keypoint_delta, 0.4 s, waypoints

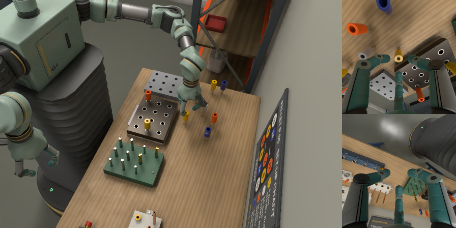R -340 761 409, 0 100 0, 41 0 91, 45, tips 0 -31 146, 26 15 146, -26 15 146. L 111 924 770, 0 100 0, -44 0 -90, 45, tips 0 31 147, 27 -15 147, -26 -16 147. Base. Camera 1041, 4 78 62, 100 -5 0

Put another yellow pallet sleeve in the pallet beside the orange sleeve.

R499500500499500496503500504t500500500i500500500m500500500 L500511500502501504498501496t500500500i500500500m500500500 B500500500
